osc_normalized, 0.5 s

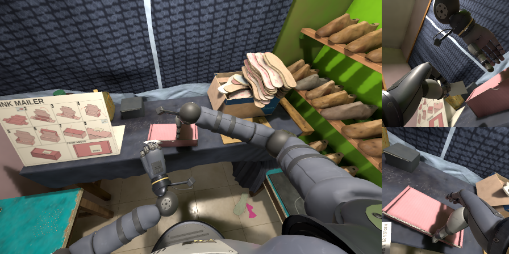R 577 -32 851, 3 21 -98, 99 -16 0, 96, tips 15 -13 123, 21 106 124, 4 106 125, -13 106 122, -28 105 102. L 462 85 886, 88 30 -38, -40 2 -92, 0, tips 16 -42 124, 17 -54 126, 6 -44 66, -10 -41 59, -22 -41 53. Base. Head -10 50. Camera 126 -13 1377, 63 -11 -77, -17 -98 0

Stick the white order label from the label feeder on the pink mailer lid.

[0.000, 0.000, 0.000, 0.000, 0.000, 0.000, -1.00, 0.002, -0.114, -0.066, 0.000, 0.119, -0.077, 0.000, 0.092, -0.061, -0.001, 0.071, -0.041, -0.007, 0.043, -0.031, 0.000, 0.000, 0.000, 0.000, 0.000, 0.000, 1.00, 0.000, 0.000, 0.000, 0.000, 0.000, 0.000, 0.000, 0.000, 0.000, 0.000, 0.000, 0.000, 0.000, 0.000, 0.000, 0.000, 0.000, 0.000, 0.000, 0.000]
